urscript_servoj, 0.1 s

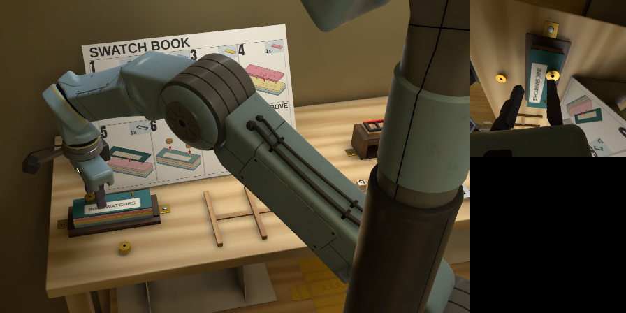R joints -44 54 -7 65 -14 72 85, 552 431 76, 0 1 -100, 92 39 1, 40. Torso joints 426. Base. Camera -272 338 763, 77 -17 -62, -22 -98 0
servoj([-0.7732, 0.9357, -0.1136, 1.1344, -0.2382, 1.2566, 1.4759])
rq_move(115)
set_torso([0.426])
set_base([0.000, 0.000, 0.0000])

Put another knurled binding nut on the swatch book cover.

servoj([-0.7423, 0.8740, -0.0136, 1.2713, -0.3011, 1.1605, 1.1622])
